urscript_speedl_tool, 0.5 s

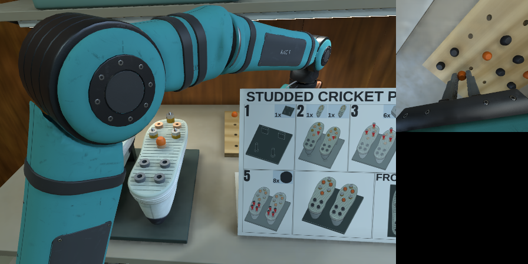R 269 423 644, 0 100 1, -81 -1 58, 20. Base. Camera 478, -3 55 83, 100 5 0

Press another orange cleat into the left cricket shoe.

speedl(in_tool([0.179, 0.126, -0.061, -0.04, -0.07, 0.03]), a=5)
rq_move(234)
set_base([0.000, 0.000, 0.000])
